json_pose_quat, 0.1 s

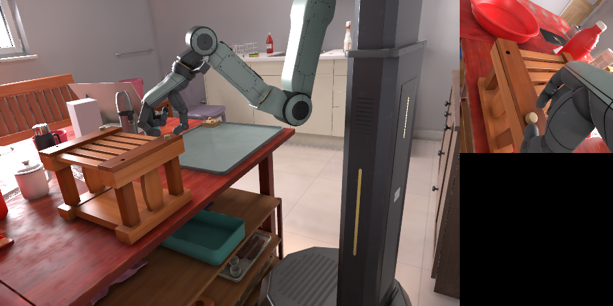R 285 436 218, 1 1 -100, 56 83 1, 17, tips 22 28 134, 23 78 130, 8 52 89, -13 48 80. Base. Camera -409 901 469, 66 -66 -36, -73 -68 -9
{"arm": {"position": [0.285, 0.436, 0.218], "rotation": [0.001, 0.295, 0.955, 0.006], "gripper": 0.017, "thumb": [0.022, 0.028, 0.134], "index": [0.023, 0.078, 0.130], "middle": [0.008, 0.052, 0.089], "ring": [-0.013, 0.048, 0.080]}, "base": [0.000, 0.000, 0.000]}

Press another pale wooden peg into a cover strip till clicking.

{"arm": {"position": [0.283, 0.433, 0.209], "rotation": [0.001, 0.295, 0.955, 0.007], "gripper": 0.014, "thumb": [0.022, 0.033, 0.130], "middle": [0.008, 0.052, 0.090]}}
